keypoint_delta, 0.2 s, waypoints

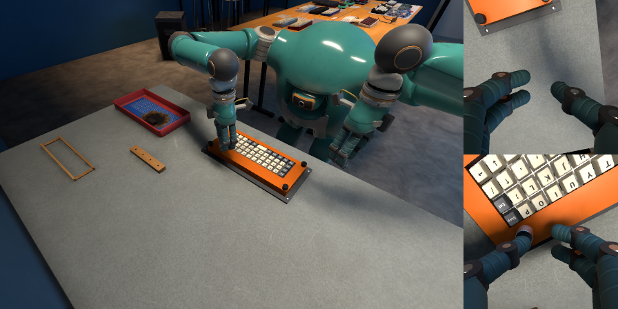R -17 438 507, -1 100 0, 39 1 -92, 20, tips 0 -19 145, 12 18 146, -12 18 146. L 269 352 362, 0 100 0, 86 0 52, 20, tips 0 19 145, 12 -19 147, -12 -18 146. Base. Camera 501, 1 69 72, 100 -1 0

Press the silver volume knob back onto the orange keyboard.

R501505499501500494498500503t500500500i500500501m500500500 L500500500496500498504500503t500500500i500499500m500500500
